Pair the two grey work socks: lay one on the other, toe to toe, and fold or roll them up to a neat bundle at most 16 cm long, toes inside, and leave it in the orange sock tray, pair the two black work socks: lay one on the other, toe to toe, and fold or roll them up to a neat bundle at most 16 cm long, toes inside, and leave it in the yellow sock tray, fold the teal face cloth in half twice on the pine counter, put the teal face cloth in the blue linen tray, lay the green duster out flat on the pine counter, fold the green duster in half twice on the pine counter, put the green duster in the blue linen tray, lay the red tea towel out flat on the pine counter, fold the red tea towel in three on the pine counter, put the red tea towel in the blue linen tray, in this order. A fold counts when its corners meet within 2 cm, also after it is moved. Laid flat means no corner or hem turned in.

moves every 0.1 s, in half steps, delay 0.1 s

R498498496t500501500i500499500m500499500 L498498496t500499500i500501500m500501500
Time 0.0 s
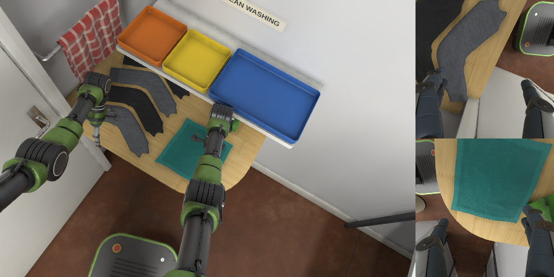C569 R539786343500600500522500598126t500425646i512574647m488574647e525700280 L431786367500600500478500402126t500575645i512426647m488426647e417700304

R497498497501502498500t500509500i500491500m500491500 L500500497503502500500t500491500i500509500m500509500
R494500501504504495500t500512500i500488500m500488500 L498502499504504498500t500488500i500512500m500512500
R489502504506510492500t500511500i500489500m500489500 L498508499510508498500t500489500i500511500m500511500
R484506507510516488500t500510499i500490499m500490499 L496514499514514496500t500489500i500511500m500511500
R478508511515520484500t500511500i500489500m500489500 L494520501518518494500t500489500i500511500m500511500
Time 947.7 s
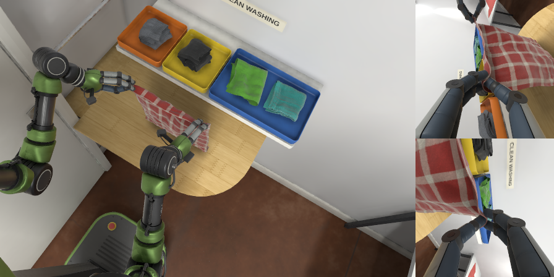C569 R524713342558526578516403521000t500495646i512506648m488504646e487731232 L465713375596526509474597497000t500505646i512497648m488495648e396728300

R500444497e501442498 L500444497e500442500
R500452497e499442494 L500452497e498444496
R500462497e499452494 L500464497e499454494
L500478497
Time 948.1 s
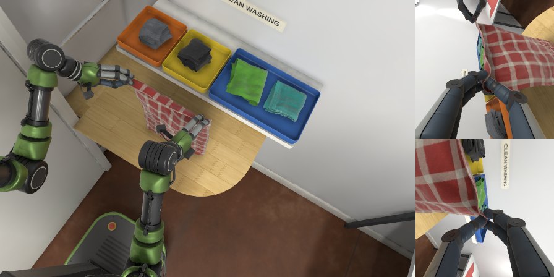C569 R524705342558526578516403521000t500495646i512506648m488504646e487722231 L465705375596526509474597498000t500505646i512497648m488495648e396720300

hold
hold
hold
hold
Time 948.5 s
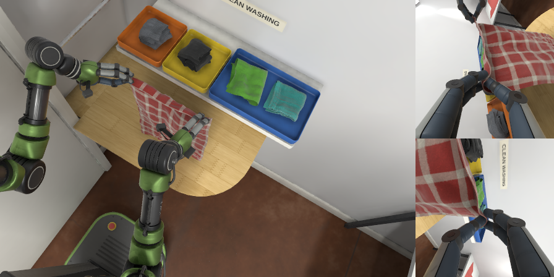C569 R524704342558526578516403521000t500495646i512506648m488504646e487720231 L465704375596526509474597497000t500505646i512497648m488495648e396718299

hold
hold
hold
hold
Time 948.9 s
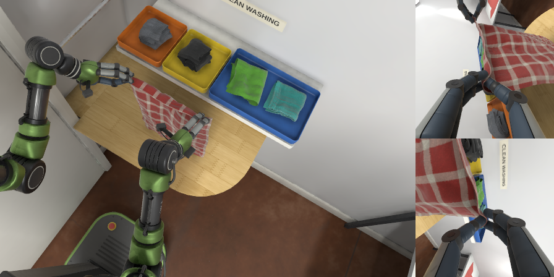C569 R525704342558526578516403521000t500495646i512506648m488504646e487720231 L465704375596526509474597498000t500505646i512497648m488495648e396718299

hold
hold
hold
hold
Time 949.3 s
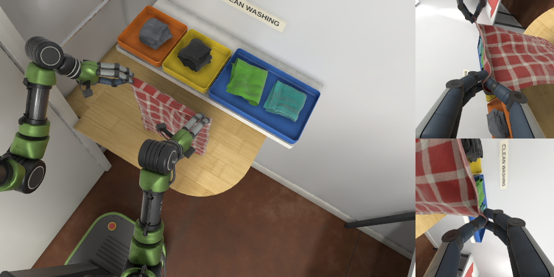C569 R525704342558526578516403521000t500495646i512506648m488504646e487720231 L465704375596526509474597497000t500505646i512497648m488495648e396718299

hold
hold
hold
hold
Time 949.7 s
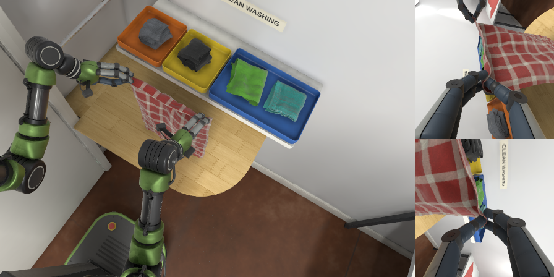C569 R525704342558526578516403521000t500495646i512506648m488504646e487720231 L465704375596526509474597498000t500505646i512497648m488495648e396718299

hold
hold
hold
hold
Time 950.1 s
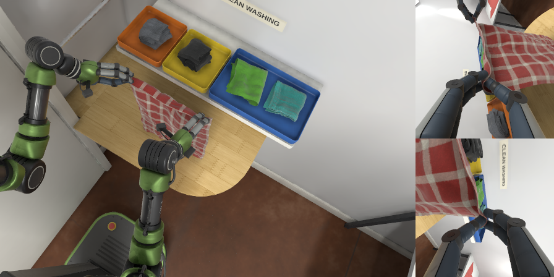C569 R525704342558526578516403521000t500495646i512506648m488504646e487720231 L465704375596526509474597498000t500505646i512497648m488495648e396718299

hold
hold
hold
hold
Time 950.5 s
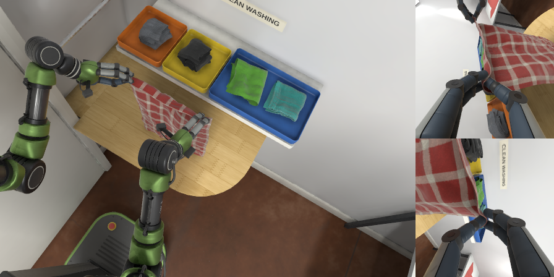C569 R525704342558526578516403521000t500495646i512506648m488504646e487720231 L465704375596526509474597498000t500505646i512497648m488495648e396718299

hold
hold
hold
hold
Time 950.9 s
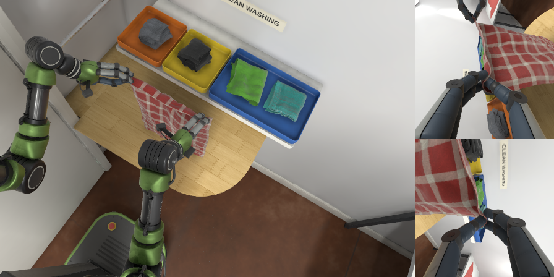C569 R525704342558526578516403521000t500495646i512506648m488504646e487720231 L465704375596526509474597498000t500505646i512497648m488495648e396718299

hold
hold
hold
R498502493 L497500495
R494504488 L495504491
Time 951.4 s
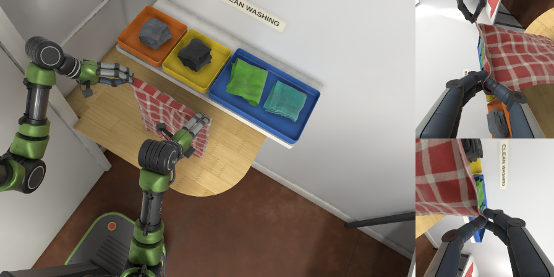C569 R524704342558526578516403521000t500495646i512506648m488504646e487720231 L465704375596526509474597498000t500505646i512497648m488495648e396718299

R490510481500502500500 L491510482
R486514473 L489514476
R482520468 L486518470502500501500
R481524464499502502500 L482522465500500503500
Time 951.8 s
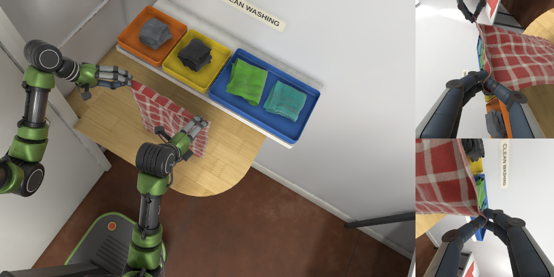C569 R523706339558526577516403521000t500495646i512506648m488504646e487721226 L464706372596526509474597498000t500505646i512497648m488495648e395719296

R480528461496502502500 L481526464
R479528462 L480528461499500504500
R479530462495500503500 L480530461501500506500
R479530462 L479530462501500506500
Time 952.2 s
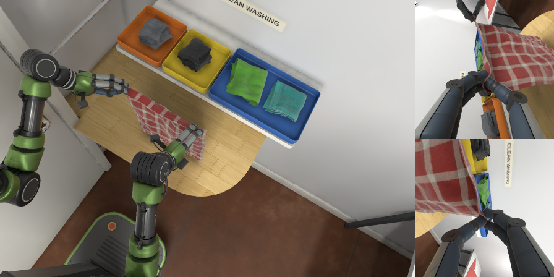C569 R520710334559528576517404522000t500495646i512506648m488504646e486721221 L461710367596527509473596497000t500505646i512497648m488495648e394720291

R479532462496500505500 L479532462501500506500
R481534464 L481532464499500504500
R482534465497500503500 L481534464499500504500
R482536465496500502500 L482536465499500504500
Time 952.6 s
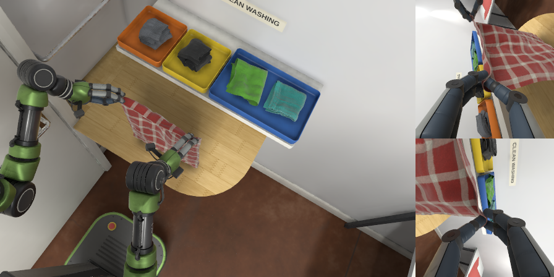C569 R517715328558530576519405524000t500495646i512506648m488504646e486720214 L458715362595530509470595497000t500505646i512497648m488495648e392721283

R482536465496500502500 L481536466
R481536466496500502500 L481536466499500504500
R481538466497500503500 L481536466499500504500
R481536466497500503500 L481536466501500506500
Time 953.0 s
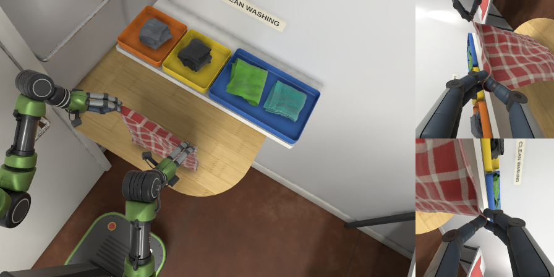C569 R514721323558532575520405526000t500495646i512506648m488504646e486719207 L455721357594532509468595497000t500505646i512497648m488495648e390721276

R482536465497500503500 L482536465501500506500
R482536465495500503500 L482536465501500506500
R482536465495500503500 L482536465501500506500
R481536466495500503500 L482536465501500506500
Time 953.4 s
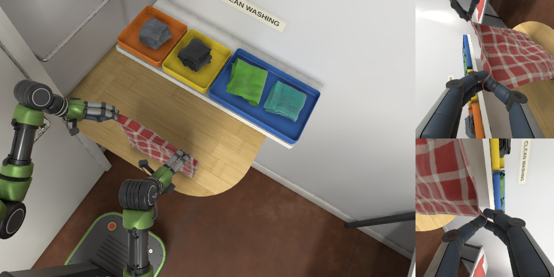C569 R511727318557535574521406528000t500495646i512506648m488504646e487718200 L453727352593535509465594497000t500505646i512497648m488495648e388720269

R481536466495500503500 L481536466499500507500
R481534466496500505500 L481534466499500507500
R482532468496500505500 L482532468499500507500
R484530472496500505500 L483528471
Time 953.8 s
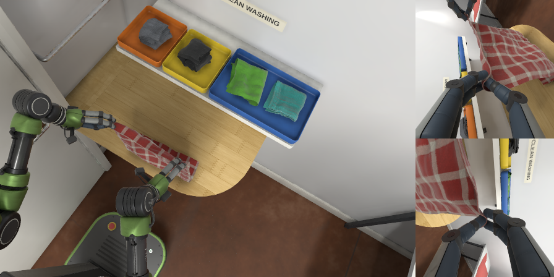C569 R509732313556538573523407530000t500495646i512506648m488504646e489716195 L450733347592538509462592497000t500505646i512497648m488495648e387719262

R488524477 L486524476499500504500
R488518483496500502500 L490518481
hold
hold
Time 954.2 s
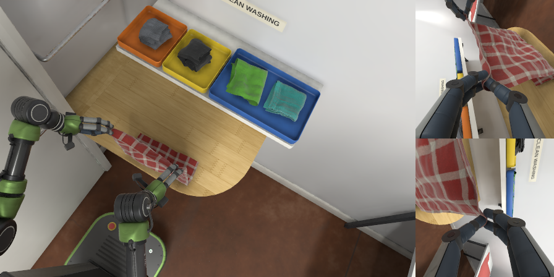C569 R506737310556540572525409532000t500495646i512506648m488504646e490715191 L448737343591540509460592496000t500505646i512497648m488495648e386718257

R500502497
hold
hold
hold
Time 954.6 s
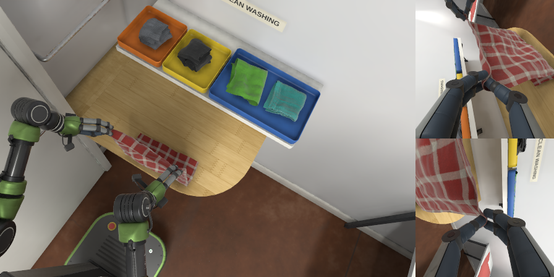C569 R506737309556541572525409532000t500495646i512506648m488504646e490715191 L448737343591540509460591496000t500505646i512497648m488495648e385718257

hold
R498498499
hold
hold
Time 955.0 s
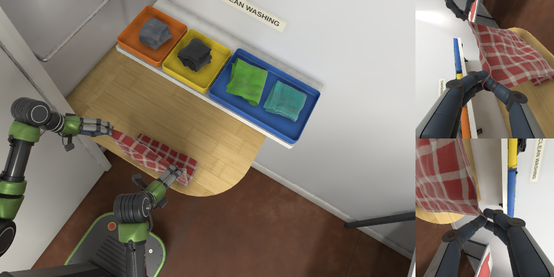C569 R506737309556541572525409532000t500495646i512506648m488504646e490715191 L448737343591540509460591496000t500505646i512497648m488495648e385718257

hold
R498500496 L497502495
R497502495500498500500 L493506489500498503500
R495506491499498502500 L490512481
R495510491499496502500 L487516474500496503500
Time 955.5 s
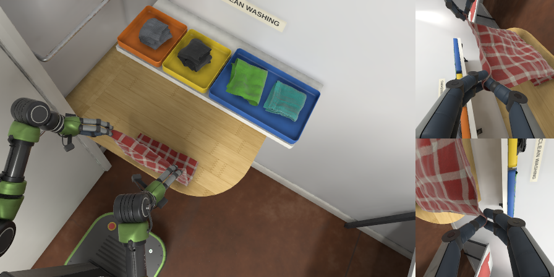C569 R506737309556541572525409533000t500495646i512506648m488504646e491715191 L447737342591541509460591496000t500505646i512497648m488495648e385718256

R495514491497496503500 L486522473499496504500
R496518492497496503500 L486526476499496504500
R498524493495496503500 L491532482501496506500
R501528498 L495534491501498506500
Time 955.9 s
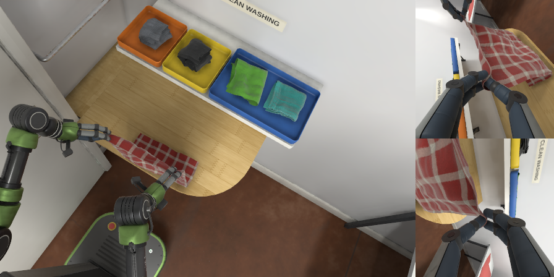C569 R505739308553543573525410534000t500495646i512506648m488504646e490714189 L445741338590543511457590495000t500505646i512497648m488495648e384716250

R503534505495498503500 L502538501499498507500
R507538511495498503500 L505540509
R507538516493500505500 L507538516499500507500
R510536519 L510536519499500507500
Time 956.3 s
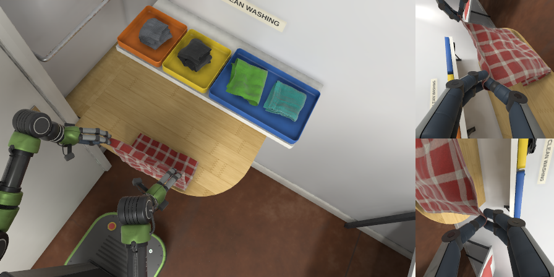C569 R506744308552545573526411537000t500495646i512506648m488504646e489714189 L445746338588545512455589494000t500505646i512497648m488495648e383716250

R512532523495500503500 L512532523499500507500
R514530524495500503500 L515528525499500507500
R517528527495500503500 L516526528
R516526528496500505500 L516526528501500506500
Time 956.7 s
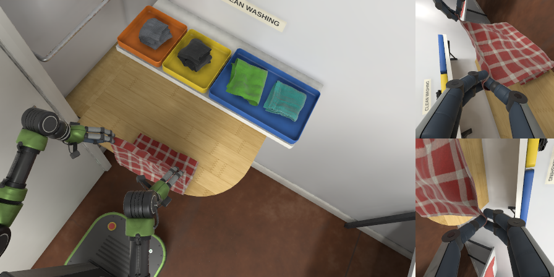C569 R508750312551548571528412539000t500495646i512506648m488504646e487716193 L447752342587549511452587494000t500505646i512497648m488495648e383718254

R516528528496500505500 L516528528501500506500
R516528528496500505500 L515528525499498507500
R515530525495500503500 L515530525
R514530524 L514530524499500504500
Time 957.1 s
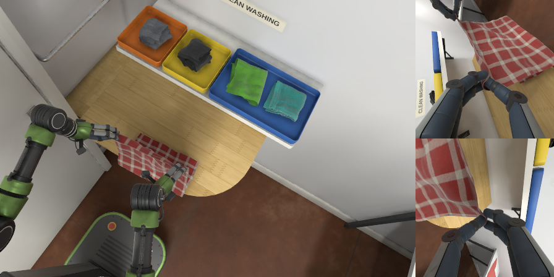C569 R511755317550551570530414542000t500495646i512506648m488504646e485718200 L450757347585552511449586493000t500505646i512497648m488495648e384719260

R512530523496500502500 L514530524499500504500
R512532523496500502500 L512532523499500504500
R514532521496500502500 L514532521501500506500
R514532521495500503500 L514532521501500506500
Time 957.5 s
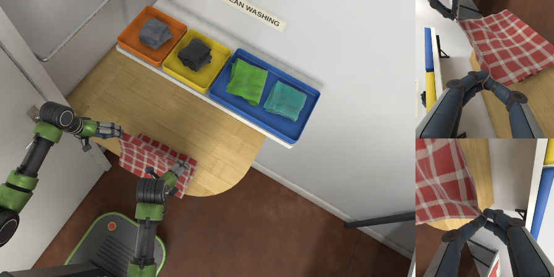C569 R512759320549553569531415543000t500495646i512506648m488504646e485719204 L452761350584553511447585493000t500505646i512497648m488495648e385720264

R514532521 L514532521501500506500
R512532523496500505500 L511532522499500504500
R514532521497500503500 L511532522499500504500
R514530521497500503500 L512532523499500504500
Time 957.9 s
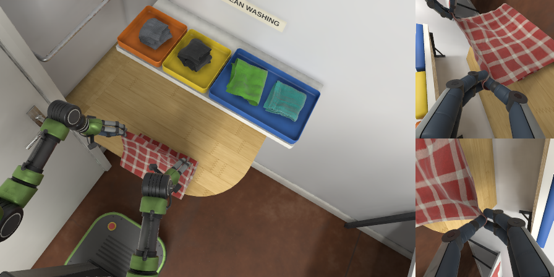C569 R515765325548556567533417546000t500495646i512506648m488504646e485720210 L454767354582556511445583493000t500505646i512497648m488495648e387720270

R514532521496500502500 L514532521501500506500
R512530523495500503500 L514530521499500507500
R514528521 L514528521
R512524520496500505500 L512524520499500504500
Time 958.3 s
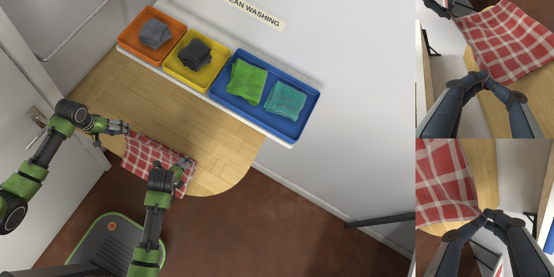C569 R517770328547558566534419547000t500495646i512506648m488504646e485720215 L456772358581558511442581493000t500505646i512497648m488495648e389721274

R509520515 L509518518499500504500
R506514512 L507514511
L503508505
hold
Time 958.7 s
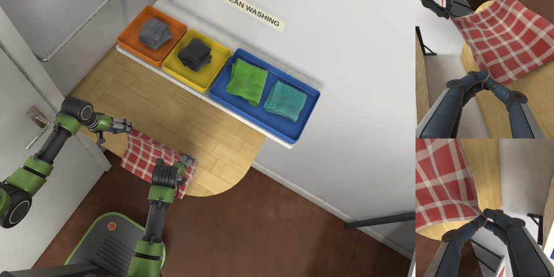C569 R519773331546560565535420548000t500495646i512506648m488504646e485721218 L458775361579560510441580492000t500505646i512497648m488495648e390721277

hold
hold
hold
R502498501498500499500 L502498501
R505498504 L502498504
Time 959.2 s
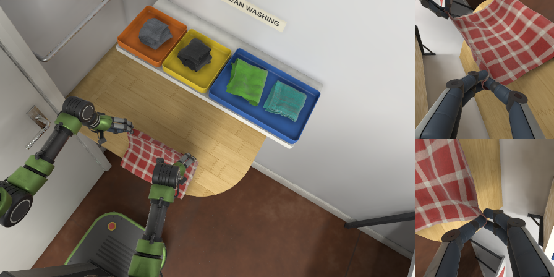C569 R519774331546560565535420549000t500495646i512506648m488504646e486721218 L458776361579560510440580492000t500505646i512497648m488495648e390721278

R506498508497500500500 L505498507502500501500
R508498512 L505498509500500503500
R510498516499500502500 L508498512
R510498519499500502500 L509498515500500503500
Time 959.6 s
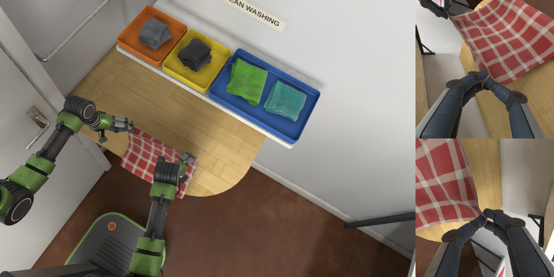C569 R520774333546561565535421550000t500495646i512506648m488504646e486721221 L459776363579561510440579492000t500505646i512497648m488495648e391721280

R512498520497500503500 L510496516500500503500
R511496522 L510496516500500503500
R512496523 L510496516500500503500
R514496521499500502500 L509498518500500503500
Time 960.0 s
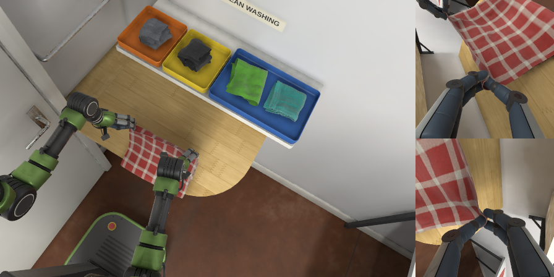C569 R522774337545562564536422550000t500495646i512506648m488504646e487721225 L461775366578562510439578492000t500505646i512497648m488495648e392721283

R514496521497500500500 L509496518500500503500
R514496521496500502500 L509496518499500504500
R510498519 L510496516
R509498518 L509496515
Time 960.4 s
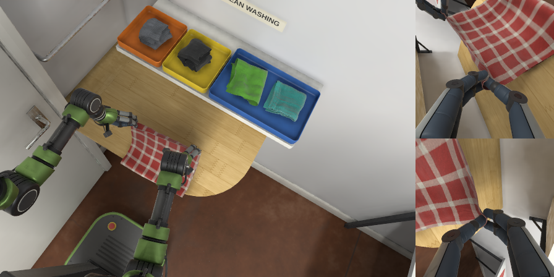C569 R524773341545563563537423552000t500495646i512506648m488504646e488720230 L462775369577563510437577492000t500505646i512497648m488495648e394720286

R507498513499500502500 L507498511
R507496511 L505498507
hold
hold
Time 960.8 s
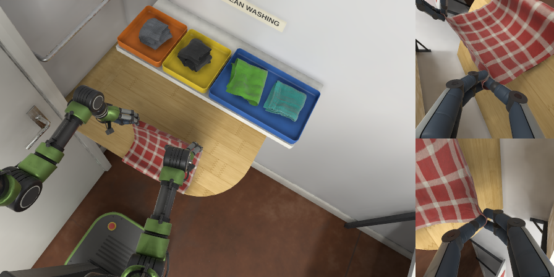C569 R525773343545564562537423552000t500495646i512506648m488504646e488720232 L463775370576564510437577492000t500505646i512497648m488495648e395720288

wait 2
R500498500
R502500501
R503500505 L500498500
R506498508
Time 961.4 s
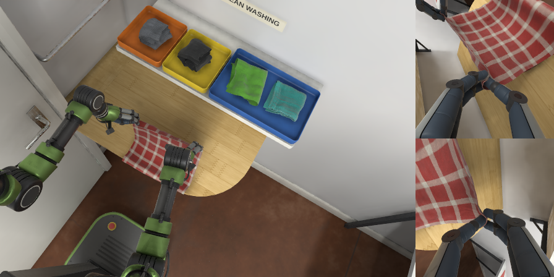C569 R525773343545564562537423552000t500495646i512506648m488504646e488720233 L463775370576564510437577492000t500505646i512497648m488495648e395720288

R508498512
R509498515 L500498500
R507498513
R507498511 L502498501
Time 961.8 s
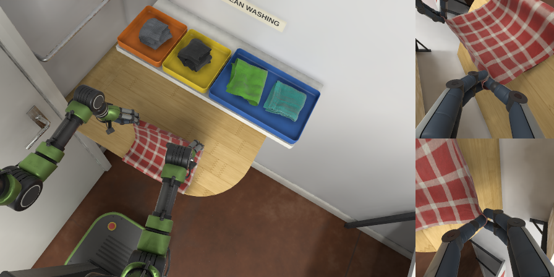C569 R527773345545564562537423552000t500495646i512506648m488504646e489720236 L463775371576564510437577492000t500505646i512497648m488495648e395720288

R506498508
R505498507
hold
hold
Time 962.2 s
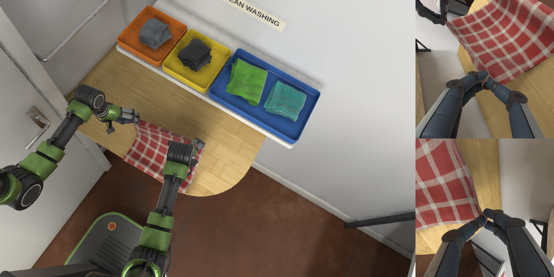C569 R528773347545564562537423552000t500495646i512506648m488504646e489720237 L464775371576564510437577492000t500505646i512497648m488495648e395720289

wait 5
L497498497
hold
hold
hold
R500504497 L498504499
R500510497 L500508500
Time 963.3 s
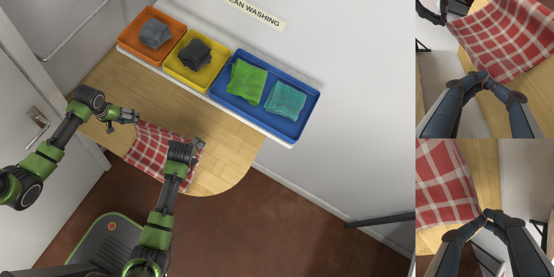C569 R528773347545564562537423552000t500495646i512506648m488504646e490720237 L463775371576564510437577492000t500505646i512497648m488495648e395720289

R500518497 L500516500
R500524497 L502522501
R500530497 L500528500
R498536496 L501532498
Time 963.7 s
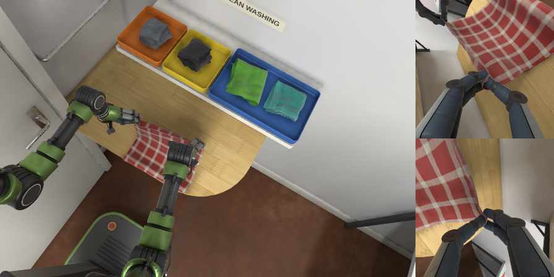C569 R528776347545564562537423552000t500495646i512506648m488504646e490720237 L464778371576564510437577492000t500505646i512497648m488495648e396720289

R499536494 L501532498
R498538493 L500534497500500503500
R496536489 L498532496
R496536486499500502500 L498532493
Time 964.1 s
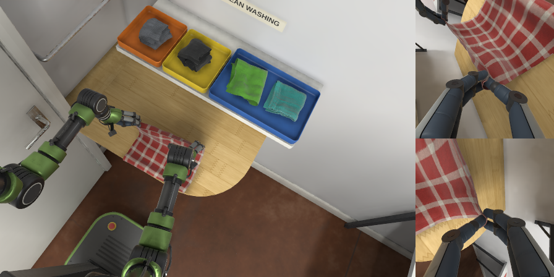C569 R527783346545564562537423552000t500495646i512506648m488504646e490720237 L464784371576564510436577492000t500505646i512497648m488495648e396720290

R492534481 L498530490
R490532477 L496528489500500503500
R487530474499500502500 L494528485
R487528471 L493526484
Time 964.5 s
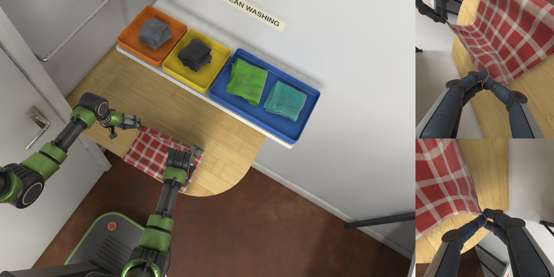C569 R526787344544565562538424553000t500495646i512506648m488504646e489720236 L464788370575565510436576492000t500505646i512497648m488495648e396720290

R487526471497500500500 L492526481500500503500
R487526469 L492526478
R488524470499500502500 L492524475
R487524469499500502500 L490522474
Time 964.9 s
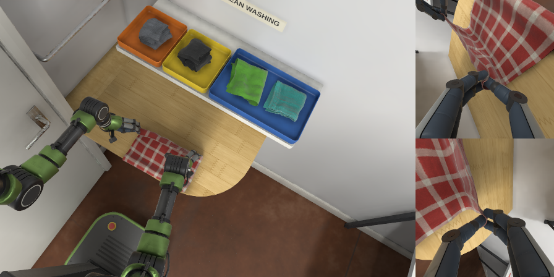C569 R524792340544566561538425554000t500495646i512506648m488504646e489720234 L463792368575566510435575492000t500505646i512497648m488495648e396720289

R487524469 L489522473499500502500
R485522467499500502500 L489522473
R485522467 L489522473500500503500
R487522469499500502500 L489522473
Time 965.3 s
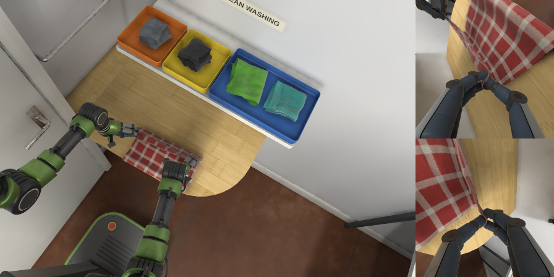C569 R523796335544566561539425554000t500495646i512506648m488504646e488720230 L461796364574566509434575492000t500505646i512497648m488495648e394720286

R487524469 L489522473
R487524469 L490524474
R487524469499500502500 L489526473499500502500
R487526469 L489526473
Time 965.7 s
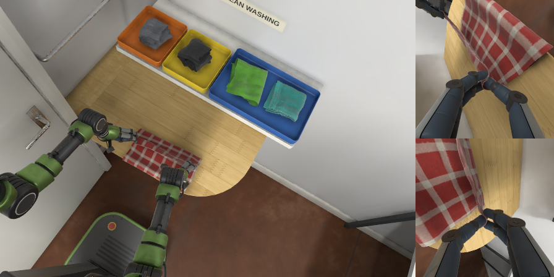C569 R520800330543567560539426554000t500495646i512506648m488504646e487721226 L459800359574567510433574492000t500505646i512497648m488495648e393721283

R487526469 L489524473
R487524469 L490524474500500503500
R487522469499500502500 L490522474
R487522466 L489522473
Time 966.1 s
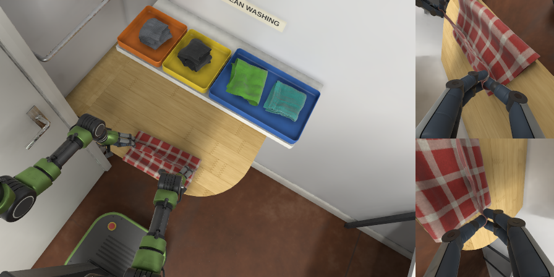C569 R519803326543567560540426555000t500495646i512506648m488504646e486721224 L458804356573568509433574491000t500505646i512497648m488495648e392721281

R485522467497500500500 L488520470
R485520467497500500500 L488518470500500503500
R487518469 L489516473
R488514470499500502500 L490514477
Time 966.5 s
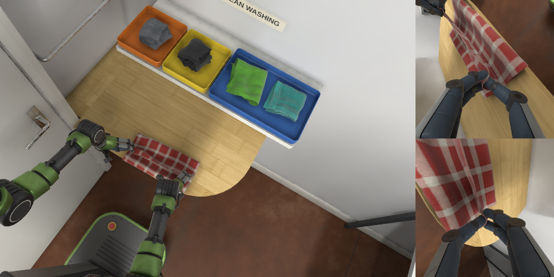C569 R516807321543569559540427556000t500495646i512506648m488504646e486721221 L456807352572569509432573491000t500505646i512497648m488495648e391721279

R492510475 L491510480
R492506481499500502500 L495506483499500502500
R494504488 L496502489
hold
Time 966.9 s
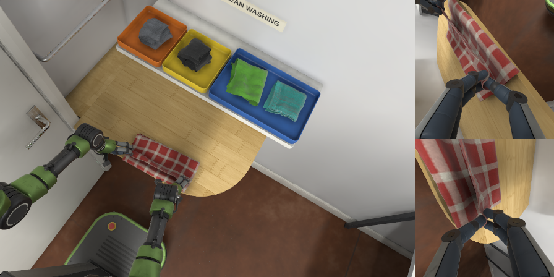C569 R515809317542569559540428556000t500495646i512506648m488504646e485721218 L455809349572569509431572491000t500505646i512497648m488495648e390721276

hold
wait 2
R500500497500498500500 L500500497
R498500496 L498502496500498500500
R498502493500496500500 L496502492
